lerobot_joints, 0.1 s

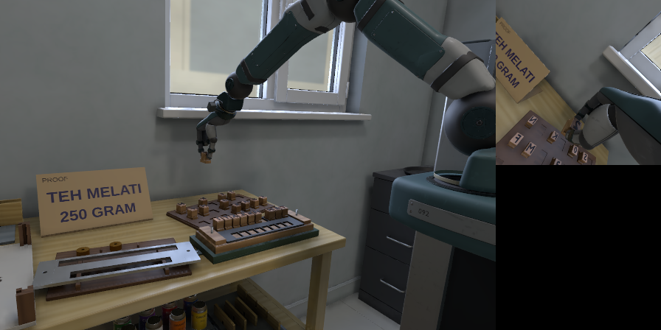R joints 78 42 84 18 3, 215 -660 194, 3 1 -100, 16 -99 0, 9, tips 15 30 124, 16 62 125, 6 45 63. Torso joints 626. Base. Camera 668 214 365, -56 -80 -20, -82 56 5
{"j1.pos": 78.2, "j2.pos": 41.7, "j3.pos": 83.9, "j4.pos": 17.6, "j5.pos": 3.2, "grip.pos": 9, "thumb_x.pos": 15.3, "thumb_y.pos": 30.0, "thumb_z.pos": 124.2, "index_x.pos": 16.0, "index_y.pos": 62.2, "index_z.pos": 125.0, "middle_x.pos": 6.5, "middle_y.pos": 44.9, "middle_z.pos": 63.0, "t1.pos": 626.3, "forward.pos": 0.0, "left.pos": 0.0, "turn_left.pos": 0.0}

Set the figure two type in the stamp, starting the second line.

{"j1.pos": 79.3, "j2.pos": 36.5, "j3.pos": 96.3, "j4.pos": 10.5, "j5.pos": 3.1, "grip.pos": 0, "thumb_x.pos": 16.2, "thumb_y.pos": 39.3, "thumb_z.pos": 122.0, "index_x.pos": 17.1, "index_y.pos": 53.4, "index_z.pos": 122.5, "middle_x.pos": 6.5, "middle_y.pos": 45.0, "middle_z.pos": 63.0, "t1.pos": 626.3, "forward.pos": 0.0, "left.pos": 0.0, "turn_left.pos": 0.0}
